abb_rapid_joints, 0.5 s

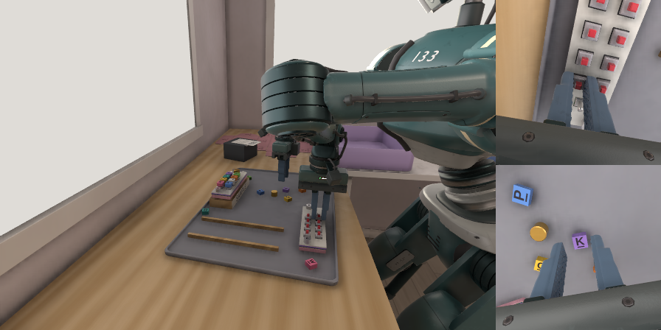R joints 73 58 -89 124 -106 84 85, 359 -213 59, 0 0 -100, -30 -95 0, 28. L joints 89 10 -112 120 -102 72 15, 271 -4 41, 0 0 -100, 99 -12 0, 13. Torso joints 345. Base. Camera 376 629 390, 11 -94 -33, -99 -12 0
T_ROB_R: MoveAbsJ [72.7,57.5,-89.4,123.7,-105.7,83.6,84.7], vmax, fine, tool0;
T_ROB_R: g_MoveTo 27.6;
T_ROB_L: MoveAbsJ [89.4,9.9,-112.0,119.9,-102.1,71.6,15.3], vmax, fine, tool0;
T_ROB_L: g_MoveTo 12.6;
Set_torso [344.9];
Set_base [0.0,0.0,0.0];

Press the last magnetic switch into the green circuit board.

T_ROB_R: MoveAbsJ [71.1,57.4,-89.9,124.7,-107.2,82.9,88.5], vmax, fine, tool0;
T_ROB_L: MoveAbsJ [87.9,10.0,-113.2,118.6,-103.2,70.3,14.5], vmax, fine, tool0;
T_ROB_L: g_MoveTo 0.0;
Set_torso [343.5];
Set_base [0.1,-0.1,0.0];
